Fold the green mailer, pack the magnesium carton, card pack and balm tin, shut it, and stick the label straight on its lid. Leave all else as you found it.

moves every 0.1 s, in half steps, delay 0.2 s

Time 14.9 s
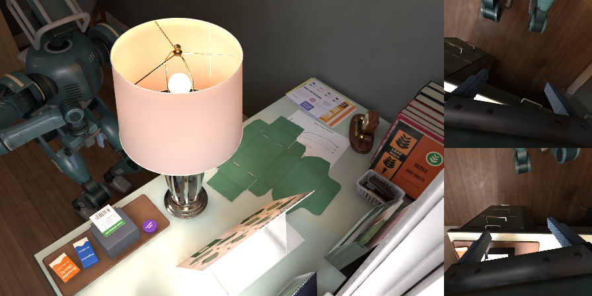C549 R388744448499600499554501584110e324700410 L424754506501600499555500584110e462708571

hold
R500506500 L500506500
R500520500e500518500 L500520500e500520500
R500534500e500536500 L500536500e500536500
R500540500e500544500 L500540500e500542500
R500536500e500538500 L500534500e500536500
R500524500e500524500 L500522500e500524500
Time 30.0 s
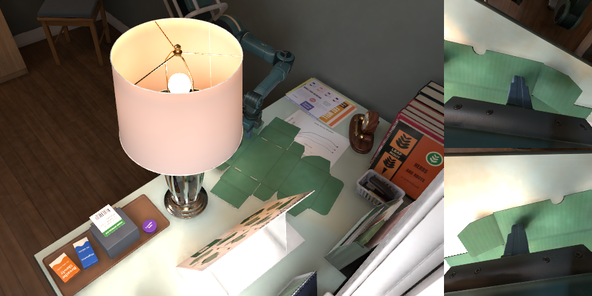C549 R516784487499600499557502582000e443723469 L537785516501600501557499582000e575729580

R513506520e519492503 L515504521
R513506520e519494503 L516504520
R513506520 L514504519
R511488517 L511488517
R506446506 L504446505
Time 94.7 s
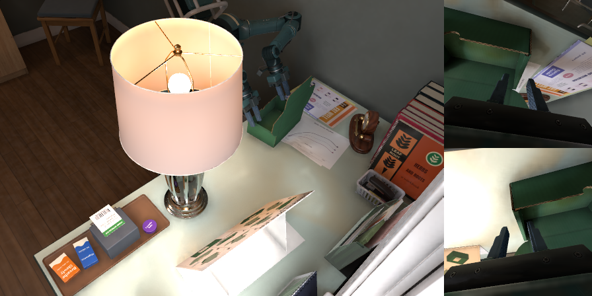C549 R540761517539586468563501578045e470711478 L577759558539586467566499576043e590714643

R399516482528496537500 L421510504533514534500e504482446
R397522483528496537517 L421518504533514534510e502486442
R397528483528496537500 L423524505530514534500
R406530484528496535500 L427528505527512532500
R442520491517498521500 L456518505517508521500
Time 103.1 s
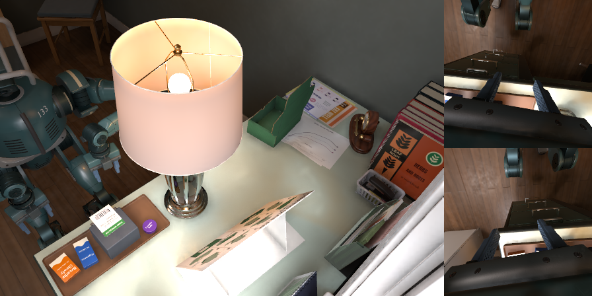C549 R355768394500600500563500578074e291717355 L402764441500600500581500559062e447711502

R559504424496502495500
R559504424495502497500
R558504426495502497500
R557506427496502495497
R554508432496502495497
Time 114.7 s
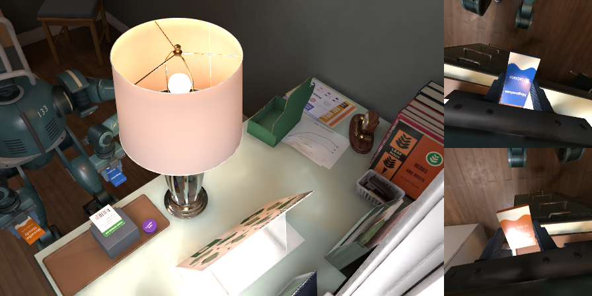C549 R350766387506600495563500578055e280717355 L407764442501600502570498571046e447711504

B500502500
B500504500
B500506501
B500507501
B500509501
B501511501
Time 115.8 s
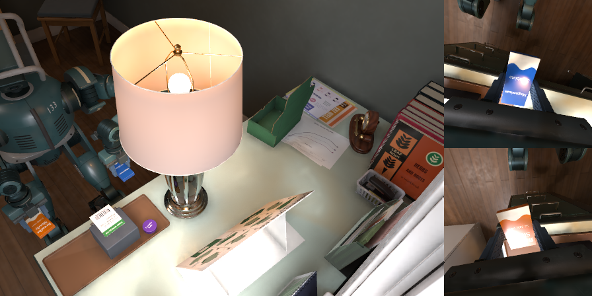C549 R358766395506600495563500578055e288717361 L415764450501600502570498572046e454711512

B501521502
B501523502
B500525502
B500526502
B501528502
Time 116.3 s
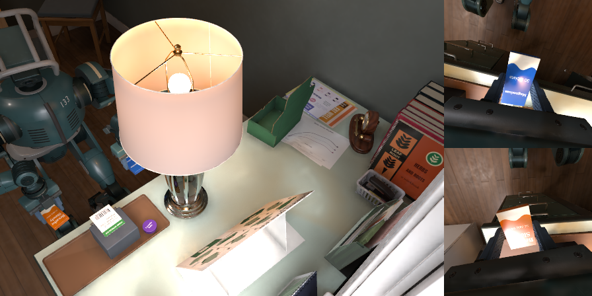C549 R368766404506600495562500578055e298717369 L425764459501600502569498572046e463711521

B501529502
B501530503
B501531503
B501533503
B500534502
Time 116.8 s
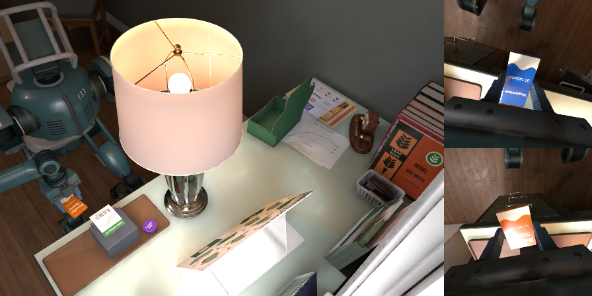C549 R380766414506600495561500579055e311717380 L437764470501600502568498573046e475711533

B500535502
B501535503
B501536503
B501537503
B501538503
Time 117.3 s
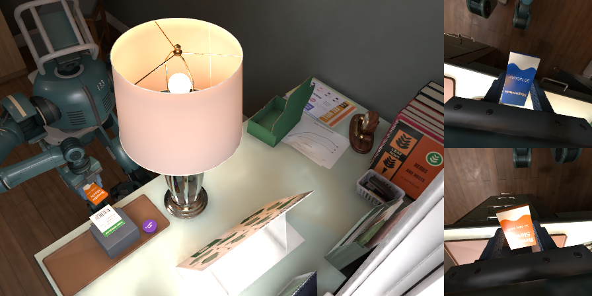C549 R396766428506600495560500580055e327717393 L451764484501600502568498574046e489711548

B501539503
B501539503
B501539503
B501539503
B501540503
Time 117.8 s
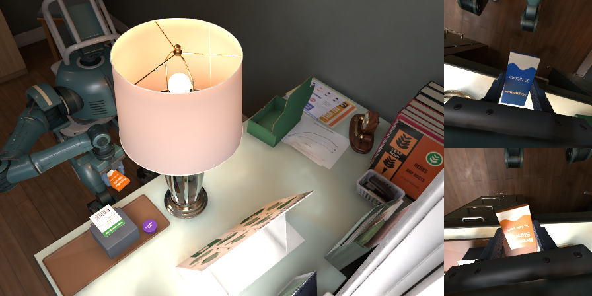C549 R412766443506600495560500580055e344717407 L467764500501600502567498574046e504711564

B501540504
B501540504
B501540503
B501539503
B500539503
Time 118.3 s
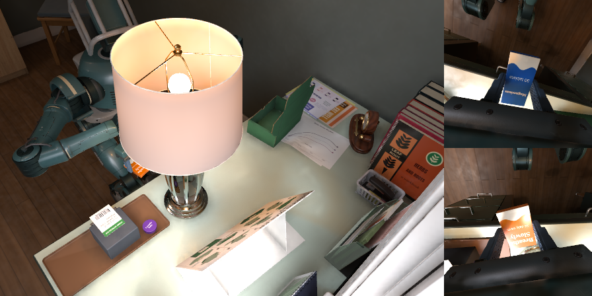C549 R431766461506600495558500581055e362717423 L485764518501600502566498575046e520711582

B500539503
B501539503
B501538503
B501537503
B501536503
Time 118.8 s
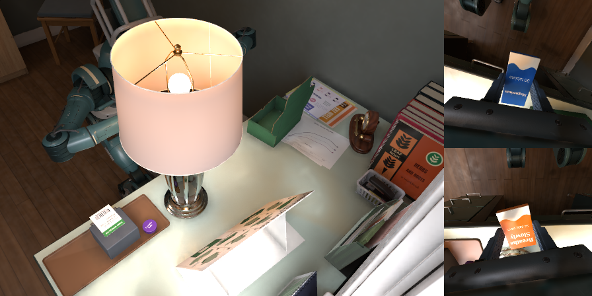C549 R446766475506600495558500582055e378717438 L499764533501600502565498576046e535711599

B501536503
B501535503
B501534503
B501532502
B501531502
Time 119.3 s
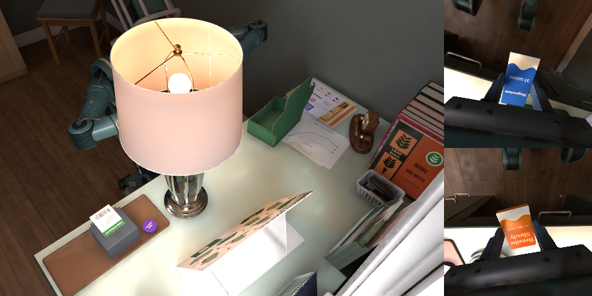C549 R461766490506600495557500582055e394717452 L513764548501600502564498577046e548711614

B501531502
B500530503
B500528502
B501526502
B501524502
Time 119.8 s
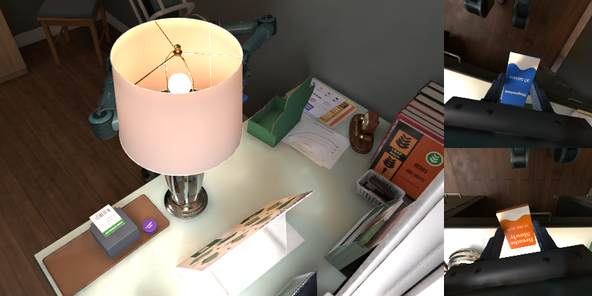C549 R474766503506600495556500583055e406717464 L526764562501600502563498577046e559711627

B501523502
B500522502
B500520502
B500518501
B501517501
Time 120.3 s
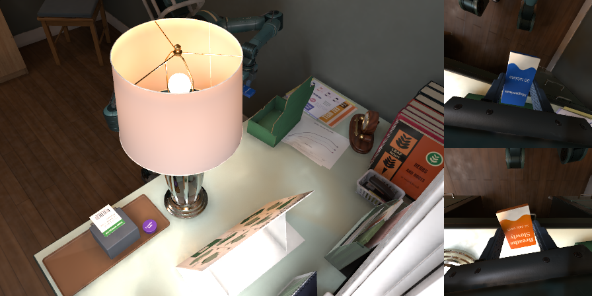C549 R482766512506600496555500583055e416717473 L534764571501600502563498578046e568711638

B501515501
B500513501
B500511501
B500509501
B500508501
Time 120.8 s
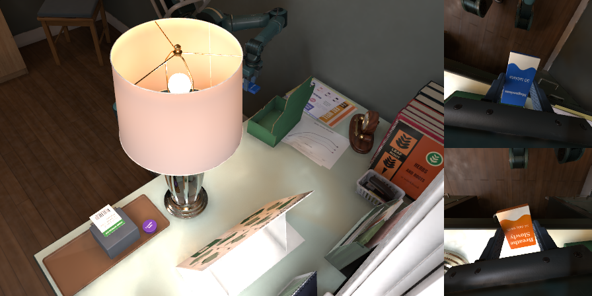C549 R488766518506600496555500584055e422717478 L540764578501600502562498578046e573711644

B500506500
B500504500
hold
hold
hold
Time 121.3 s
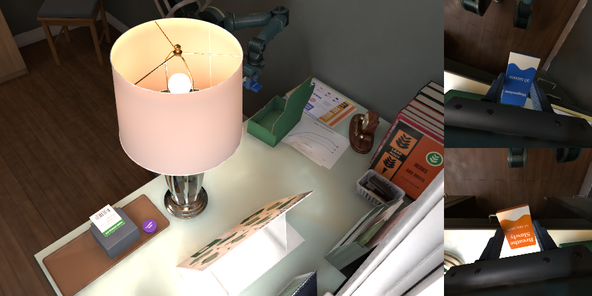C549 R490766520506600496555500584055e424717480 L541764580501600502562498578046e575711646

L531474470498500499500
L561452439
L574462427497502498500
L578482424495502497500
L578494424e495498449
L578500424495500497500e493498445
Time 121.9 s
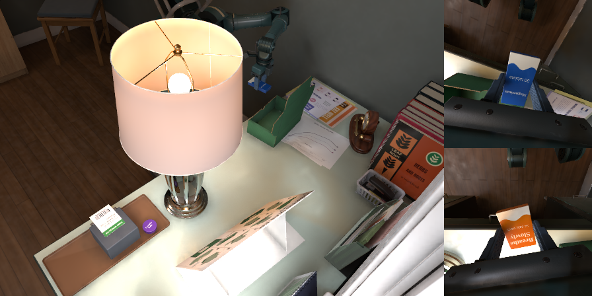C549 R490766520506600495555500584055e424717480 L557756565502600500563499578046e574709637

L579502423e489500443
L576510428495502497500
L553536448
L529566474
L512578489
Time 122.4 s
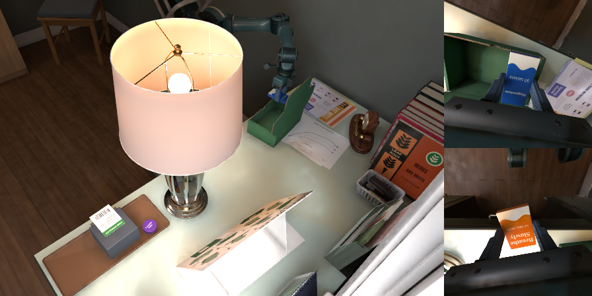C549 R490766520506600496555500584055e424717480 L575760546503600497564500577046e572711623

L504576498
L500566500
L501560503
L500546500
L500532500500498500510
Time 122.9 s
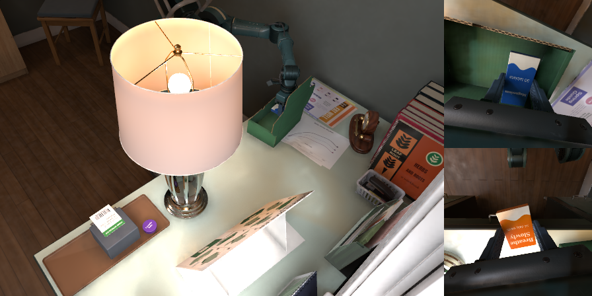C549 R490766520507600496555500584055e424717480 L577779544504600497564500577046e572720622

L500516500501498498509
L500504500
hold
hold
hold
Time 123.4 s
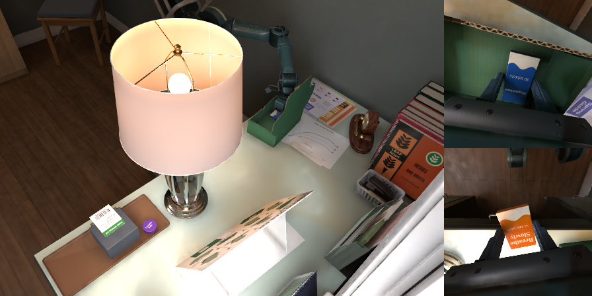C549 R490766520507600496555500584055e424717480 L577783544504600497563500578055e572722621

R537484502500502500500 L497454501
R573468505 L496408499
R587460506500504500500 L497392501499500502500
R589464506500504500500 L496400507499496502496
R598474504500504500500 L495426530499480502500e502462525
R605484507500504500500 L497452553501462503492e507470548
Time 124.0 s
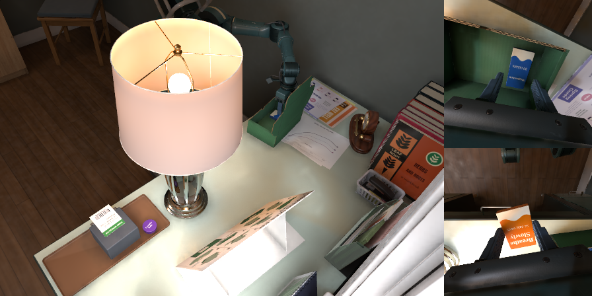C549 R508758521506600496557500582055e441713483 L576762545504600496562500579055e572713622

R610492507500506500500 L497470567502450504500
R608496506 L496482572502446504496
R607500505501504498500 L496484572502444504500
R607500505500506500500 L495484573501444506495
R607500505 L495482573499446504500
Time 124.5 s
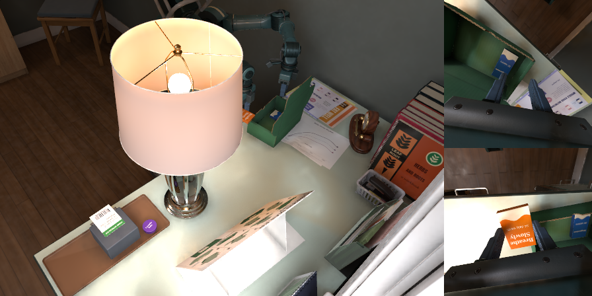C549 R534755523504600496560500580055e466711495 L576754561503600498526501597043e574708639

R599504505498504499500 L497482574502446504496
R574530500 L497484570502448504500
R544558495499502497500 L497486560502454504500
R522576493 L495490540503468502500
R506580494 L499496516502486501500
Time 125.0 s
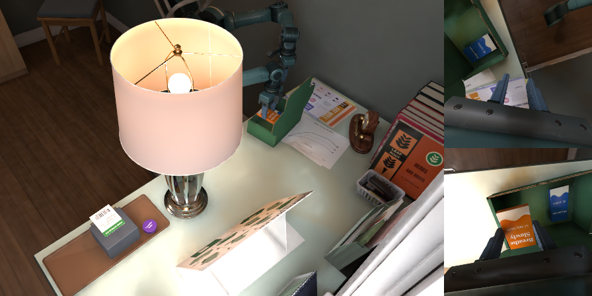C549 R559759524503600497563500578055e484714511 L575749581500600499475501597034e573708657

R501576498
R500564500
R499550502 L500500500
R500534500500500500510
R498518499500500500508
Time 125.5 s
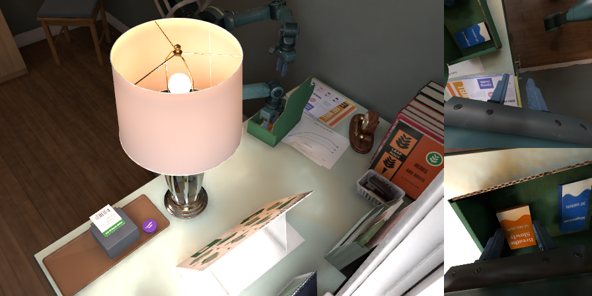C549 R561780524504600497563500577055e485724510 L575748584500600500465500594034e573708659

hold
hold
hold
hold
R499454502
R499408504
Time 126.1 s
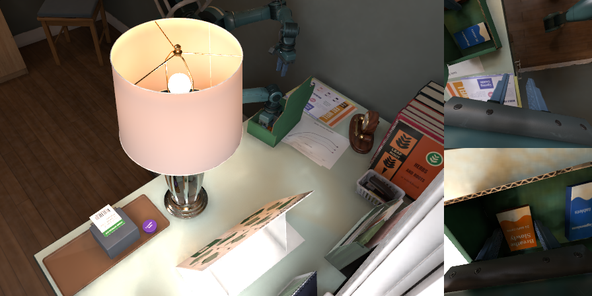C549 R561782524504600497563500577063e484725510 L575748584500600500465500594034e573708658

R498390503
R488400500
R449436486500506500500
R409474472500510500500
R386496462499512502500
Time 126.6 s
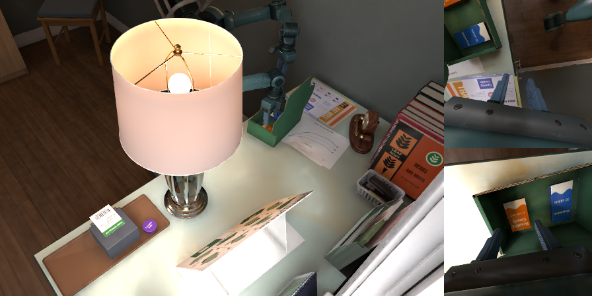C549 R558759524505600496564500577063e480713506 L575748584499600500465500594034e573708658

R379504462497514501500
R375506461497514501500e387498431
R376508460499514502500e384498443
R376510455499514502500
R379514452499514502500
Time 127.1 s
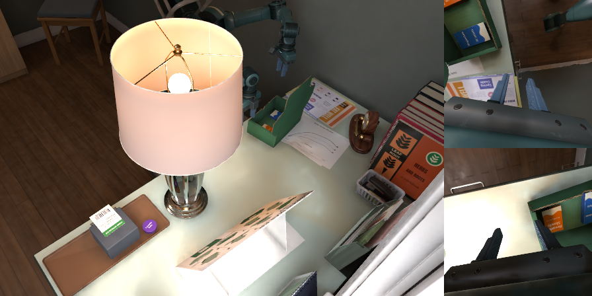C549 R523758512505600493574501568063e451712486 L575748584499600500465500594034e573708658

R382516447499514502500
R384518443499514502500
R383520441497514501500
R383522441497514501500
R385520439498516499500
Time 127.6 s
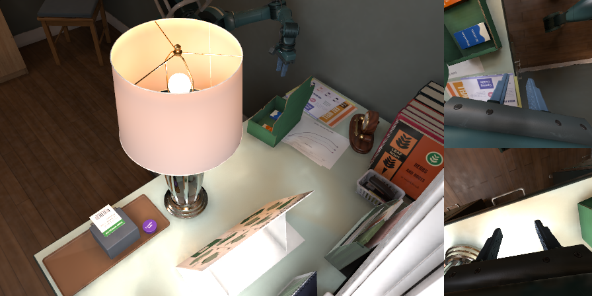C549 R494762499504599491581502559063e416716481 L575748584499600500465500594034e573708659

R387518436497516501500
R390516431497514501500
R393514426497514501500
R398510419497516501500
R404506413497516501500
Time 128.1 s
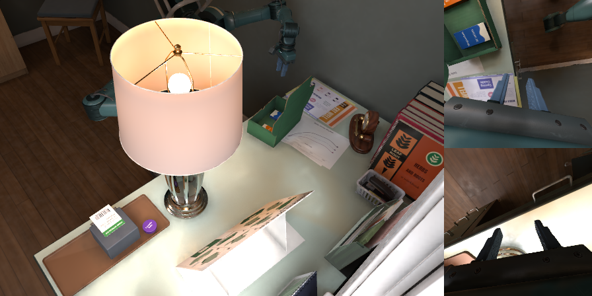C549 R460767479504599488589502545063e383722491 L575748584499600500465500594034e573708658

R408506407496516499500
R412504404497518498500
R421502398497518498500
R430502392496518499500
R453502388496516499500 L500500500
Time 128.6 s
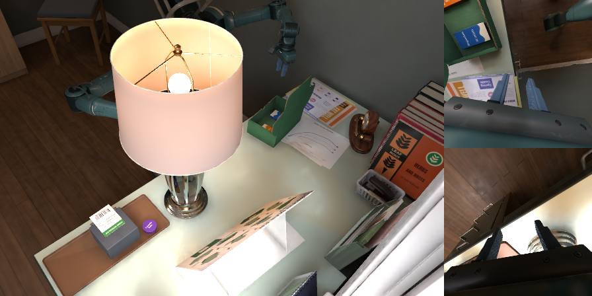C549 R435769453504599485595500530063e370723501 L575748584500600500465500594034e573708658

R482500385496516499500
R507498387496514499500
R523498391496512499500e580492447 Le500502500
R540500402496508499500e589486448 Le499496502
R552496417496504499500
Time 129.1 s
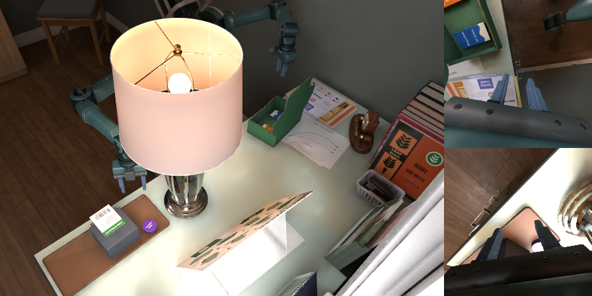C549 R430769425503598483598500518063e383722491 L575748584500600500465500594034e573708659

R557500427
R558500433
R542500458
hold
hold
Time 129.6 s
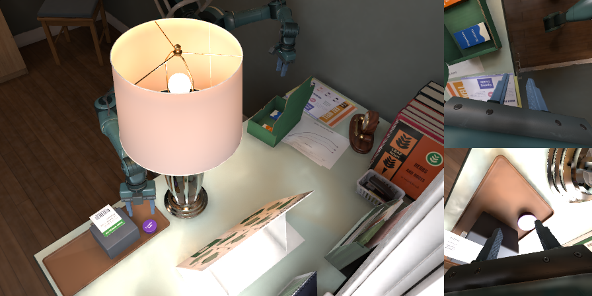C549 R443769403503598482599500515063e409720481 L575748584500600500465500594034e573707659

hold
hold
hold
R503500499
hold
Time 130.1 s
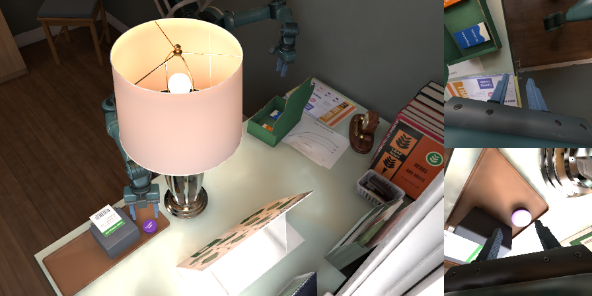C549 R444768403503598481599500515063e409720481 L575748584500600500465500594034e573708659

R503500499
hold
hold
hold
R505516496501498498500
R510532492501496496500
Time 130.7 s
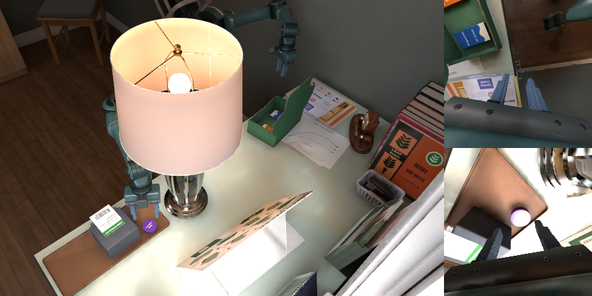C549 R444768403503598481599500515063e410720481 L575748584500600500465500594034e573708659

R510540492
R509538494499498497500
R507536497
R501532498501498498494
R500520500
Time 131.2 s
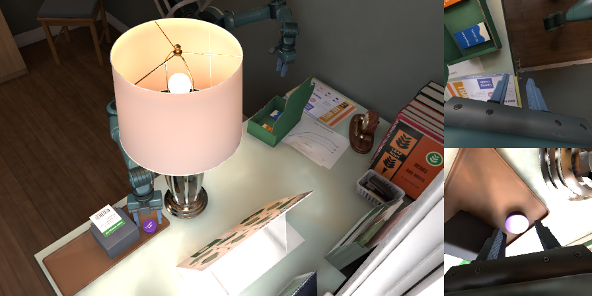C549 R447779401507598481598497517062e413724481 L575748584500600500465500594034e573708659

R500508500500500500500
R500502500
hold
hold
R500498500500500500486
